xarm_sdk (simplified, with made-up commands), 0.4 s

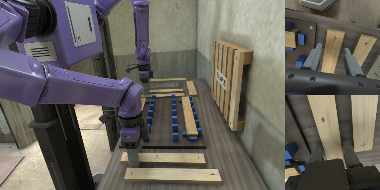R 348 -271 812, 0 0 -100, 2 -100 0, 47. L 315 228 841, 1 0 -100, -3 100 0, 49. Base. Camera 476 -708 1193, -18 91 -36, 98 16 -10
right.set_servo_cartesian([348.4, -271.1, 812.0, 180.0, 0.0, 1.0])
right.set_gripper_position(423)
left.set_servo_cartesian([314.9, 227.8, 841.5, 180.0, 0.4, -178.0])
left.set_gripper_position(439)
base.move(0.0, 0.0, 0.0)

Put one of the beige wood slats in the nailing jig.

right.set_servo_cartesian([348.0, -271.6, 814.9, 180.0, 0.0, 1.0])
right.set_gripper_position(0)
left.set_servo_cartesian([315.0, 227.4, 841.7, 180.0, 0.4, -178.1])
